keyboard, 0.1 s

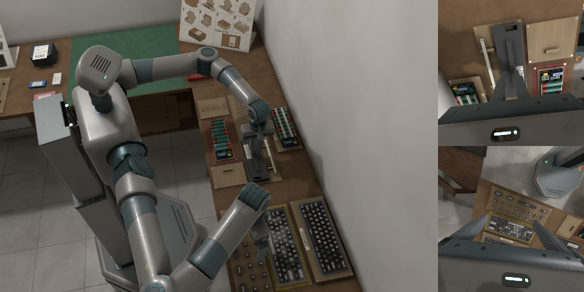R 59 1141 485, 0 100 0, -38 0 93, 128. L 110 1332 969, -1 100 0, -98 -1 -17, 20. Base. Camera 2191, -3 80 60, 100 4 0

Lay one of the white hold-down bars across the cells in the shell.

L> d12 f4
